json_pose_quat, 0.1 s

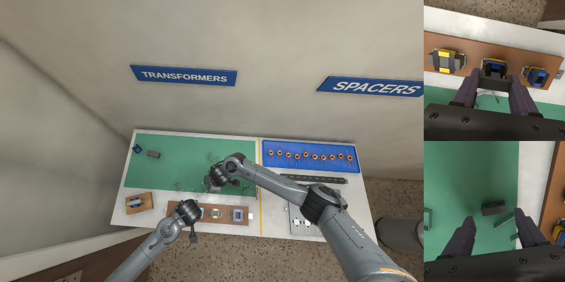R 340 4 848, 0 17 -99, -100 0 0, 64. L 210 75 881, 0 0 -100, 7 100 0, 48. Base. Head 0 69. Camera 216 0 1733, 36 0 -93, 0 -100 0
{"right": {"position": [0.340, 0.004, 0.848], "rotation": [0.061, -0.704, 0.705, 0.061], "gripper": 0.064}, "left": {"position": [0.210, 0.075, 0.881], "rotation": [0.000, 0.037, 0.999, -0.001], "gripper": 0.048}, "base": [0.000, 0.000, 0.000], "head": [0.001, 1.201]}

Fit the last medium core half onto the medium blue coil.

{"right": {"position": [0.339, 0.003, 0.840]}, "left": {"position": [0.210, 0.076, 0.873], "rotation": [0.008, 0.037, 0.999, 0.000], "gripper": 0.042}}
